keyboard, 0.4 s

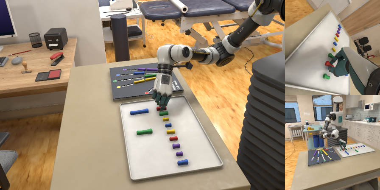R 46 636 942, -26 96 -1, 3 0 -100, 0, tips 15 35 124, 16 57 126, 6 44 65, -10 40 57, -22 41 52. Base. Camera 1458, -3 52 85, 100 6 0

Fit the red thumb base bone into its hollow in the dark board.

> a1 r22 w8 q2 x1 middle 0 1 -2 ring 0 2 -1 little 0 0 -1
